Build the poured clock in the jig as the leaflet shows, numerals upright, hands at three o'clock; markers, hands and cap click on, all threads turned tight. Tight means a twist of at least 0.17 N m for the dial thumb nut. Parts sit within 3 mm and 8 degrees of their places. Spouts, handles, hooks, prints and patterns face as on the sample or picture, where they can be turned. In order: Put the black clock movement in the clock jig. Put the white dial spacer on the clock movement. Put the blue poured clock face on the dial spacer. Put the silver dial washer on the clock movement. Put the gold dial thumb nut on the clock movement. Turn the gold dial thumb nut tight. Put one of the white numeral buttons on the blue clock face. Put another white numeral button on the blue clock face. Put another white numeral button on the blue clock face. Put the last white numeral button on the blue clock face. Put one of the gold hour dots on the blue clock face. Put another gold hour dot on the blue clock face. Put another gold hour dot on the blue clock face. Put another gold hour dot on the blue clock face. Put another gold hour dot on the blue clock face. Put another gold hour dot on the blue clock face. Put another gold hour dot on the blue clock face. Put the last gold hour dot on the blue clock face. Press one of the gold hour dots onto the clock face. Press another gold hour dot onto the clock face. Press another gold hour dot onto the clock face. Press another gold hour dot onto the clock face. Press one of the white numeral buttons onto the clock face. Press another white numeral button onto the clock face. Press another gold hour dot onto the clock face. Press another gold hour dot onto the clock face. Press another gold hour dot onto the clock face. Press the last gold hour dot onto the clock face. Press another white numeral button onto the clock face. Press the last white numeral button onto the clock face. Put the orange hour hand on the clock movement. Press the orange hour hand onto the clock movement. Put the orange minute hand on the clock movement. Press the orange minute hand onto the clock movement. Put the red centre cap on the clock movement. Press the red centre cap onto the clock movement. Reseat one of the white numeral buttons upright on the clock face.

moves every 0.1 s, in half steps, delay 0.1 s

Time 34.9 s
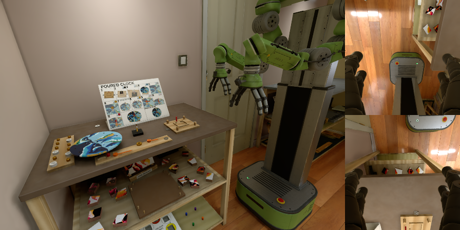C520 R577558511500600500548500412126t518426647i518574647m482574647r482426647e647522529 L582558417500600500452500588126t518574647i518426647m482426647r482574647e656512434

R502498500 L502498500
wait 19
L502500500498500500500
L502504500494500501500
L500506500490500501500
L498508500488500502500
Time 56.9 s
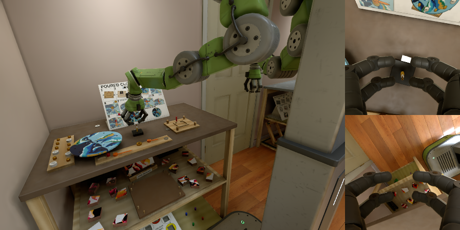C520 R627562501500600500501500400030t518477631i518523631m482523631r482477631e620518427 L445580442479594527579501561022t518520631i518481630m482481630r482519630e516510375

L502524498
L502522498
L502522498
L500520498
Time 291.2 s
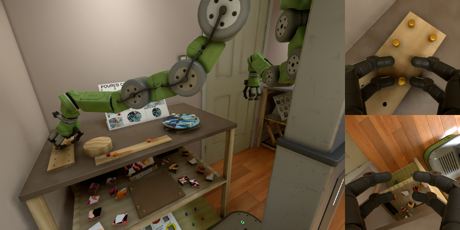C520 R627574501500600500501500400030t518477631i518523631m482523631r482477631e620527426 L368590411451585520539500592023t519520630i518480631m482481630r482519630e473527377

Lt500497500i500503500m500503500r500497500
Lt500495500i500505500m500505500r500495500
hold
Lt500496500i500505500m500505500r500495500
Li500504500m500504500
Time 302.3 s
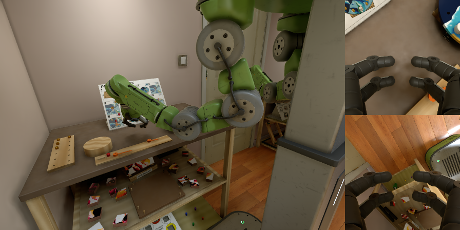C520 R627593501500600500501500400030t518477631i518523631m482523631r482477631e620546426 L454579431511585551598500478023t519520631i518481631m482480631r482519630e512554370

hold
hold
R502500498
L498500498500498500500
L481498495500490500500
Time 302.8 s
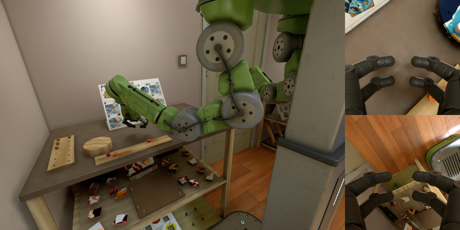C520 R627593501500600500501500400030t518477631i518523631m482523631r482477631e620546426 L454579431511585551598500478023t519520631i518481631m482480631r482519630e512554370

L460496488500480500500
L435496481500468500500
L414494477502460500500
L403492476502454500500
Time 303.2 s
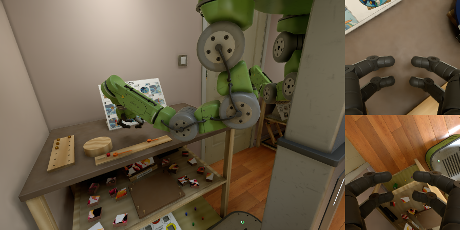C520 R627593501500600500501500400030t518477631i518523631m482523631r482477631e620546426 L448579430506585552599500488023t519520631i518481631m482480631r482519630e509554370

L401492474500452502500
L401492472498452502500
L401490472500450502500e458496504
Re500502502 L401490470500450502500e455496507
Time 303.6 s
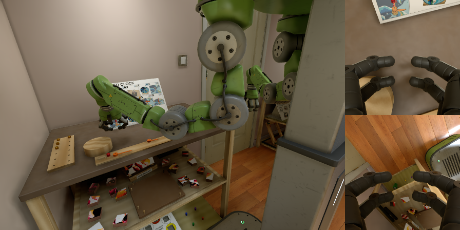C520 R627593501500600500501500400030t518477631i518523631m482523631r482477631e620546426 L426578425489585552598499521023t519520631i518481631m482480631r482519630e500552371

L401490470500450502500
L401490470500452502500
L401492470498452502500
L401490470498450502500
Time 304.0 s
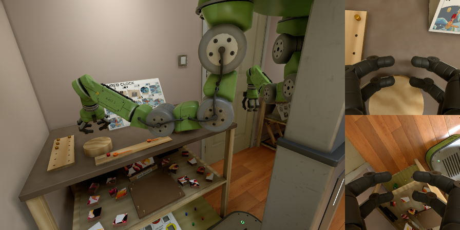C520 R627593501500600500501500400030t518477631i518523631m482523631r482477631e620547426 L404576419472585545584499555023t519520631i518481631m482480631r482519630e489550372

L403490470501450504500
L403490470501450504500
L402492468498450502500
L404494470498450502500
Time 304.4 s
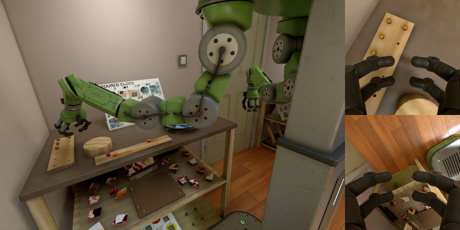C520 R627593501500600500501500400030t518477631i518523631m482523631r482477631e620547426 L379575411457585530555499583023t519520631i518481631m482480631r482519630e478543374

L415504472500454502500
L438520479501466504500
L461532486499480504500
L483536492498490502500
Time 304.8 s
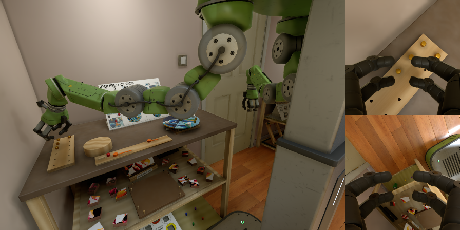C520 R627593501500600500501500400030t518477631i518523631m482523631r482477631e620547426 L360577405450585515527499596023t519520631i518481631m482480631r482519630e466533377

L495530497
L502516500500498502500
hold
hold
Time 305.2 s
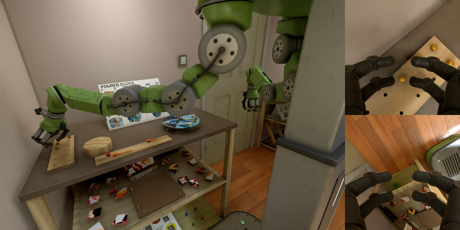C520 R627593501500600500501500400030t518477631i518523631m482523631r482477631e620547426 L358583404449585512522500598023t519520631i518481631m482480631r482519630e465534377

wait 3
L504498499
hold
hold
L504498499
L506506499
